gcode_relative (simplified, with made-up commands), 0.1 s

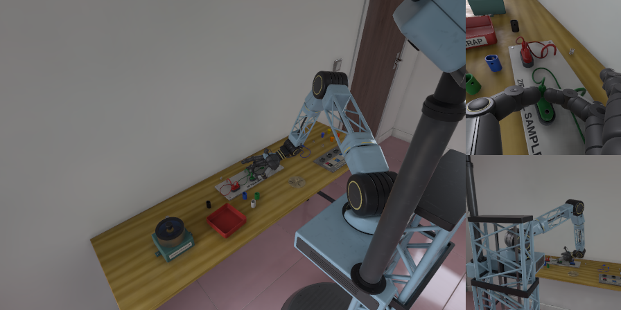R 725 -68 51, 30 83 -46, 94 -34 0, 4, tips 0 -16 159, 30 95 177, 0 11 161, -30 95 176. Base. Camera -171 717 1051, 65 -48 -59, -62 -79 -5

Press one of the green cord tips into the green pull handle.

G91 G1 X0.0 Y0.0 Z0.0 A0.0 B0.0 C0.0 S0.0
